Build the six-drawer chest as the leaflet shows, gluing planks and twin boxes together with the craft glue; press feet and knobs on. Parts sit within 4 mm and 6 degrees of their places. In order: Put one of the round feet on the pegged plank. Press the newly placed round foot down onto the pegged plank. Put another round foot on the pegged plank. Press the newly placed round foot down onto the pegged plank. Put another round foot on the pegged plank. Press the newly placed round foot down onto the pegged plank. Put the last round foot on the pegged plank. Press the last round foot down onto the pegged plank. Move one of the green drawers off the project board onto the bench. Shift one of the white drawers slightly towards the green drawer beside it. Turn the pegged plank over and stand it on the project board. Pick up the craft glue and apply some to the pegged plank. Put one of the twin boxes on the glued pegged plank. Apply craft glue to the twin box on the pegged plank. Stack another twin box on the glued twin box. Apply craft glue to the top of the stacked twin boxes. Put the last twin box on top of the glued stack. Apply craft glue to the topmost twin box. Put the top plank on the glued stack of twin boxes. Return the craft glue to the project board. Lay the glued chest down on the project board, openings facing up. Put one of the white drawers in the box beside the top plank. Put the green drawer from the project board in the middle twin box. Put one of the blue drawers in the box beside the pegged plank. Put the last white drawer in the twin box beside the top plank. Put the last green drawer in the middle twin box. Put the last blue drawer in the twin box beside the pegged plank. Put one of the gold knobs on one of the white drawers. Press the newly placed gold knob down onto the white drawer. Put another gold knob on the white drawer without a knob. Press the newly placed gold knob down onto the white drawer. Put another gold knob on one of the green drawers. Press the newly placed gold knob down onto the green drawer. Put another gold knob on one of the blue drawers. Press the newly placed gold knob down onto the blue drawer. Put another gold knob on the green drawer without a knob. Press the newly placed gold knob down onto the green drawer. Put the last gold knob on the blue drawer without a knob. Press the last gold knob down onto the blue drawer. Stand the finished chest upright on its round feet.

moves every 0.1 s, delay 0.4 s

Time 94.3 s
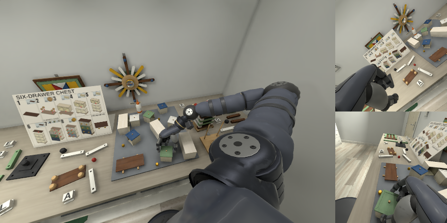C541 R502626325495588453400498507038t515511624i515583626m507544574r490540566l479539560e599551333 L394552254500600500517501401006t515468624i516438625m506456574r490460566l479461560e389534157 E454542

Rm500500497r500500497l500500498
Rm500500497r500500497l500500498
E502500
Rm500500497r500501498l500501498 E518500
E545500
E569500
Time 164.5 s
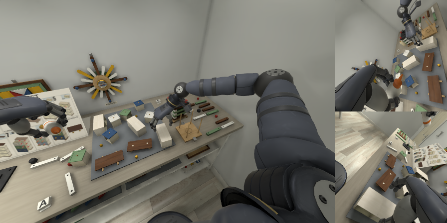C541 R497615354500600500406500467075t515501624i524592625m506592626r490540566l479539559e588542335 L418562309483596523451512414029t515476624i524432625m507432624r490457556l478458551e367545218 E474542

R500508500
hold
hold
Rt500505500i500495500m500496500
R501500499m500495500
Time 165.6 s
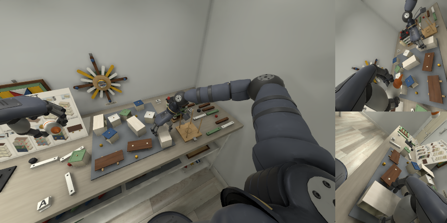C541 R498625354500600500406500467066t516506624i524587625m506587626r490540566l479539559e586546336 L418562309483596523451512414029t515476624i524432625m507432624r490457556l478458551e367545218 E474542

Rt500501500i500499500m500499500
Rt501508500i500497500m500497499r500500499
Rt501515499i499495500m500494499r500500497l500500497
Rt501519498i499492499m500492498
Rr500500497l501500497
Rt501518498i499490499m500490498r500500497l501501498
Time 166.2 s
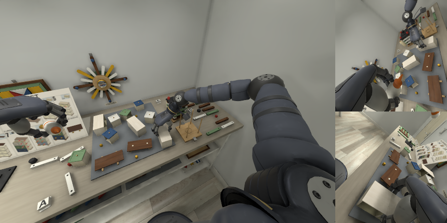C541 R498625354500600500406500467056t515510624i524581625m506581626r490540566l479539559e586546336 L418562309483596523451512414029t515476624i524432625m507432624r490457556l478458551e367545218 E474542

Rl501501498
Rr500500497l500500498
Rl500500498
R499498500t501519497r500501497l500500498
R497487499499502498500
R495477498498504495500r500501498l500501498
R490479497497508490500
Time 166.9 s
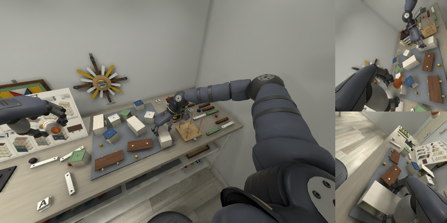C541 R498625354500600500406500467053t515512625i523580625m506580625r490540560l479540554e586546336 L418562309483596523451512414029t515476624i524432625m507432624r490457556l478458551e367545218 E474542

R486488495496512486500
R482494495496517483500r500501499e465480508
R481496495497520482500e463480506
R481496494499521484500e467484504
R483496494501521486500i500491499r499502499l500501500e470487502
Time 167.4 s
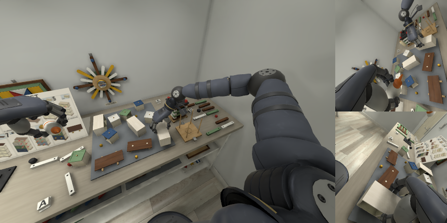C541 R496619353505600498404504471053t515512624i523580625m506580625r490541557l478541552e582541337 L418562309483596523451512414029t515476624i524432625m507432624r490457556l478458551e367545218 E474542

R484495494503521489500e474490501 Le500496499
R485496494504521490500e476490500
R485496493506524492500e478491499
R484496493508526494500e476487497
R485496494509524496500e478486496
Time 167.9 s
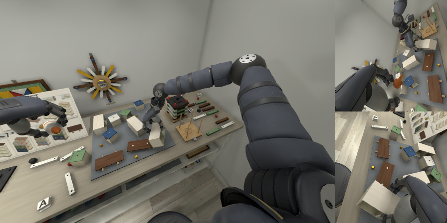C541 R487616350533593485406535506053t515512624i524580625m506580625r490542556l478542551e564531340 L418562309483596523451512414029t515476624i524432625m507432624r490457556l478458551e368545218 E474542

R487496494509522498500e482492497
R487496493510524501500e484491496
R486495493512526503500
R487495493512525505500
R488496493511522507500
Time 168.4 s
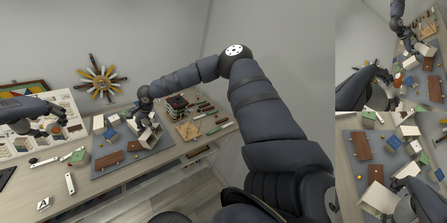C541 R479614346538590480424543548053t515512624i524580625m507580625r489543556l478542551e552526339 L418562309483596523451512414029t515476624i524432625m507432624r490457556l478458551e368544218 E474542

R489496493511522510500
R489496493512523512500
R490499493511522513500
R491504494510518512500
R494512496507512508500
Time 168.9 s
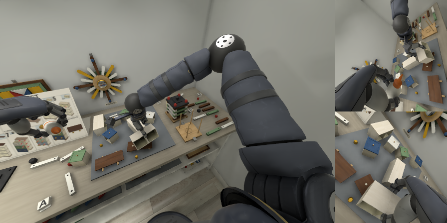C541 R472612343526595484449528581053t515512624i524580625m507580625r489543556l478542551e542519336 L418562309483596523451512414029t515476624i524432625m507432624r490457556l478458551e368544218 E474542

R497517497503507504500e492521507
R499513499e498518507
R500505501500501501500e500508503
hold
hold
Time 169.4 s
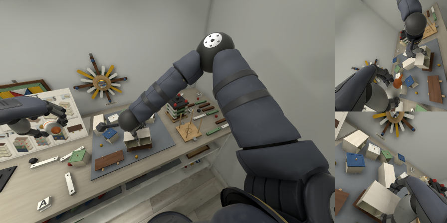C541 R465613341501600499480501598053t515512624i524580625m507580625r489543556l478542551e534519335 L418562309483596523451512414029t515476624i524432625m507432624r490457556l478458551e368544218 E474542

hold
hold
R501504500
R502507500
R502509499
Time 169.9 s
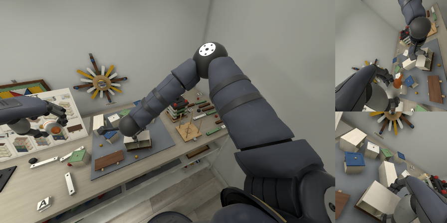C541 R465617341500600500483500599053t515512624i524580625m507580625r489543556l478542551e533524336 L418562309483596523451512414029t515476624i524432625m507432624r490457556l478458551e367544218 E474542

R501508499 Lt500479494i499510498
R500505500
Rt501514499i499493500m499493499
Rt500505500i500498500m500498500
Rt500499500i500501500m500501500
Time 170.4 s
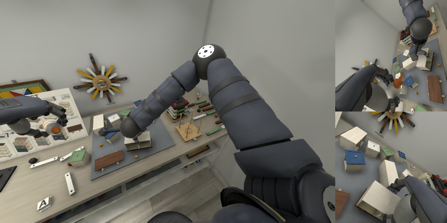C541 R465619340500600500483500599053t515512624i524580625m507580625r489543556l478542551e533526337 L418562309483596523451512414029t515476624i524432625m507432624r490457556l478458551e368544218 E474542

Rt500498500i500502500m500502500
Rt500497500i500503500m500503500
Rt500496500i500504500m500504500 Lt502479494
Rt500491500i500510500m500510500r500498504l501498503
Rt500493500i500508500m500508500l501497504
Rr500498507l500499503
Rr500500504l501498503
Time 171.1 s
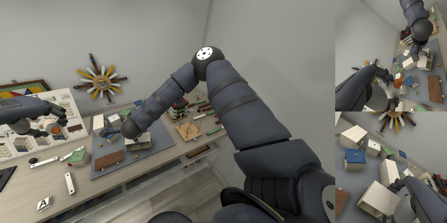C541 R465620340500600500483500599058t515509625i524582626m506582626r489543556l478542551e533527337 L418562309483596523451512414029t514476624i524432625m507431625r490457556l478458551e368544218 E474542

Rr500500504l501498503
Rl501499503
Rr500500502
Rr500500502l500500501
Rt500501500l500500501
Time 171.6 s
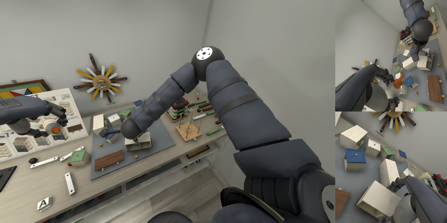C541 R465621340500600500483500599075t515502625i524591626m507591626r490541561l478540555e533527337 L418562309483596523451512414029t515476624i524432625m507431625r490457556l478458551e368544218 E474542

R500498500l500500501 Lt503479494
R500490499
R501481499
R502474500
R505469500500498500500e515479495 L502500500500500501500
R515464501500493500500e531474494 L510505505502501506500
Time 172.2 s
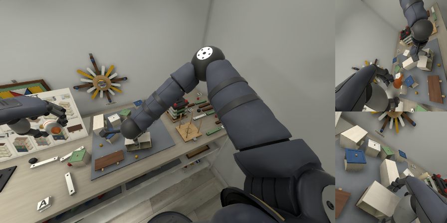C541 R465620340500600500483500599075t515502624i524591626m507592626r490541566l478538559e533526337 L418562309483596523451512414029t515476624i524432625m507431625r490457556l478458551e368544218 E474542

R527460502500487500500e550474493 L519511511506501513500
R538458502500484500500 L531518518509501521500
R543458503500482500500 L540522524511502526500
R543458503499481500500 L544525526513502528500
R542459503499480499500 L543527527514502529500
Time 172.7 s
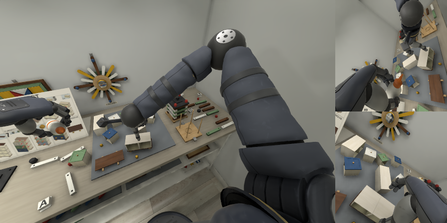C541 R470604341500600500476500597075t515502624i524591626m507592626r490541566l478539559e542517335 L420564311477594526449511415029t516476624i524432625m507432625r490457556l478458551e368543220 E474542

R542458502500480499500e572507473 L541527526514502529500e541503578
R542458502500481499500 L541527526514502529500e550504574
R542458502500481500500 L542528526514502530500e557508568
R543459503500481500500 L541529527514502530500e565512560
R541460503500481499500 L540529528514502530500e567514550
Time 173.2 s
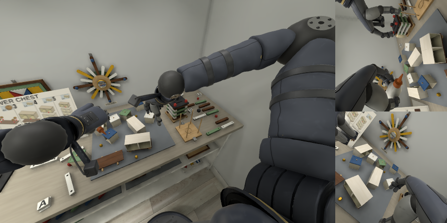C541 R492581342500600500444500583075t515502624i524591626m507592626r490541566l478539559e580511326 L439576324439565545443503418029t516476624i524432625m507432625r490457556l478458551e377542251 E474542

R536464502500483499500 L538529527513503529500
R526473501500487499500e515520492 L533529524512502526500e555528526
R517482501500491499500e506515498 L527527520510502522500e541538515
R507491501e502507500 L517525513506501514500e521537505
R501497501 L506521506503501507500e507529499
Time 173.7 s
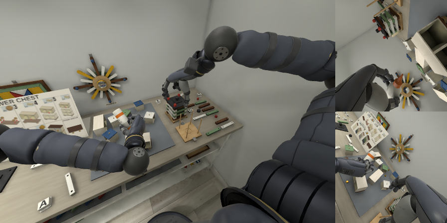C541 R514559342499600500420499559075t515502624i524592626m507592626r490541566l478539559e609524312 L460590339419511558441493420029t516476624i524431625m507432624r490457556l478458551e408548285 E474542

L500513502e498518497
Le497507498
R500500499
hold
L500501500
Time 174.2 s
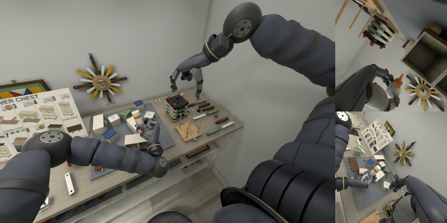C541 R520552343500600500414500550075t515502624i524592626m507592626r490541566l478539559e614529309 L471601347422480559442487420029t516476624i524431625m507432624r490457556l478458551e428564292 E474542

L500505499
L500510499e501512498
L500511500e498516496
L500508500e497514496
L500504500
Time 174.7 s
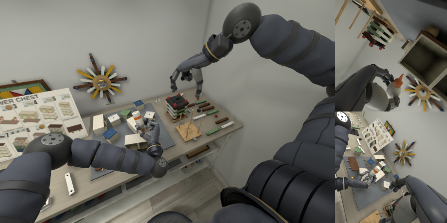C541 R520552343500600500414500550075t515502624i524592626m507592626r490541566l478539559e614529309 L471602347422480560442487420029t516476624i524431625m507432624r490457556l478458551e427566292 E474542

hold
hold
L500499499
L498492499e494500498
L493486499e486504494
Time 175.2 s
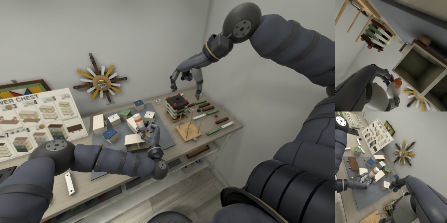C541 R520552343500600500414500550075t515502624i524592626m507592626r490541566l478539559e614529309 L471606347422480560442487420029t516476624i524432625m507432624r490457556l478458551e427572291 E474542

L482489497e474509488
L471496494e466513482
L465499493e462516476
L466500493500500500500e464516474
L473504495e473517476
L481508497e482517480
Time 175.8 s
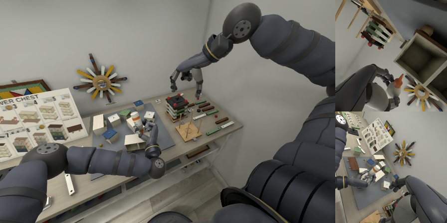C541 R520552343500600500414500550075t515502624i524592626m507592626r490541566l478539559e614529309 L468602346422481560442487420029t516476624i524431625m507432624r490457556l478458551e420574288 E474542

L490509498
L497508499
hold
L501502500
hold
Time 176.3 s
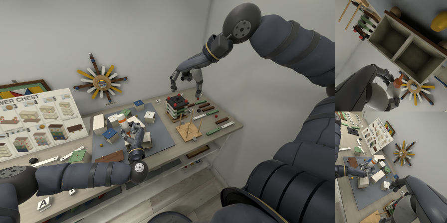C541 R520552343500600500414500550075t515502624i524592626m507592626r490541566l478539559e614529310 L453604344422481560442487420029t516476624i524431625m507432624r490457556l478458551e404583276 E474542

hold
hold
R491509503501494500500 L499489499t500479494m499509497
R480519508503488500500 L496477498500499500500
R468530512504482500500 L486472496500495500500
